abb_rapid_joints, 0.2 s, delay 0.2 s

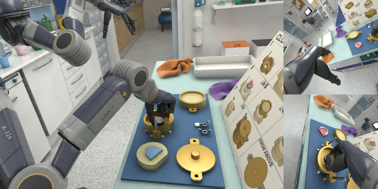R joints 49 45 -66 100 48 -77 -5, 510 -150 36, -1 1 -100, 81 58 0, 18, tips 15 24 124, 15 70 125, 6 45 64, -10 42 58, -22 41 52. L joints -43 82 49 112 -58 -116 -56, 460 181 262, 0 0 -100, -98 17 0, 96, tips 15 12 123, 21 -106 124, 4 -106 125, -13 -107 122, -28 -104 102. Torso joints 580. Base. Camera 365 -688 433, 16 87 -47, 97 -24 -11
T_ROB_R: MoveAbsJ [49.2,44.7,-66.1,99.7,48.1,-76.9,-4.6], vmax, fine, tool0;
T_ROB_R: g_MoveTo 17.9;
T_ROB_R: Set_thumb [14.9,24.4,124.3];
T_ROB_R: Set_index [15.4,69.8,124.9];
T_ROB_R: Set_middle [6.4,44.7,64.0];
T_ROB_R: Set_ring [-10.3,41.7,57.5];
T_ROB_R: Set_little [-21.7,41.1,52.2];
T_ROB_L: MoveAbsJ [-43.5,82.3,49.1,112.2,-57.9,-115.8,-55.7], vmax, fine, tool0;
T_ROB_L: g_MoveTo 96.0;
T_ROB_L: Set_thumb [15.1,12.0,123.1];
T_ROB_L: Set_index [21.1,-105.7,124.2];
T_ROB_L: Set_middle [4.0,-106.2,125.3];
T_ROB_L: Set_ring [-12.6,-106.9,121.5];
T_ROB_L: Set_little [-28.1,-104.4,102.2];
Set_torso [579.7];
Set_base [0.0,0.0,0.0];

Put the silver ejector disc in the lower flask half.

T_ROB_R: MoveAbsJ [49.4,44.1,-66.3,99.4,47.8,-76.4,-5.0], vmax, fine, tool0;
T_ROB_R: g_MoveTo 2.9;
T_ROB_R: Set_thumb [16.1,31.6,122.6];
T_ROB_R: Set_index [16.2,62.4,123.4];
T_ROB_R: Set_middle [6.4,44.8,64.0];
T_ROB_R: Set_ring [-10.5,41.8,57.4];
T_ROB_R: Set_little [-21.1,40.2,52.7];
Set_base [0.1,0.0,0.0];
